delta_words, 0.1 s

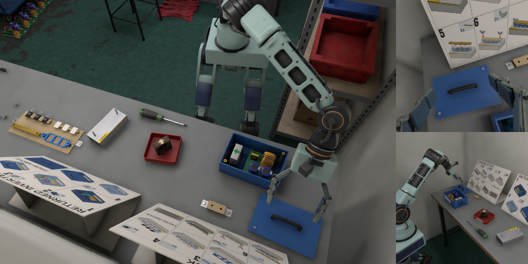R 223 757 220, -24 83 -51, -90 0 43, 114. Base. Camera 875, -5 84 53, 100 5 0

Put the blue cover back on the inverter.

R right 5 down 22 near 13 tipnear 1 B500500500
